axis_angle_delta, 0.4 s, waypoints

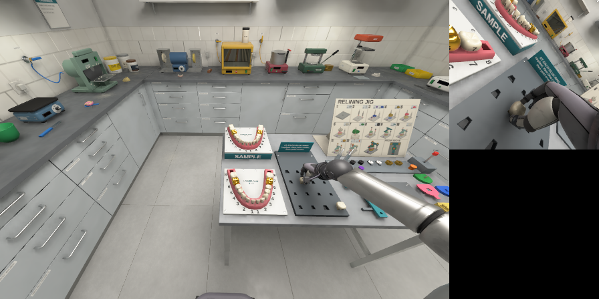R 544 -344 23, 0 0 -100, 100 0 0, 14, tips 13 20 105, 12 57 106, 6 37 62, -9 33 55. Base. Camera 134 -1 566, 74 1 -67, 2 -100 0

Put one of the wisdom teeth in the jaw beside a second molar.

position: 0.0 0.0 1.4; rotation: 0.13 0.98 -0.16 0.1; gripper: 0.0; thumb: 0.1 1.4 -0.4; index: 0.3 -1.6 -0.5; middle: 0.0 0.0 -0.3; ring: 0.0 0.0 -0.2
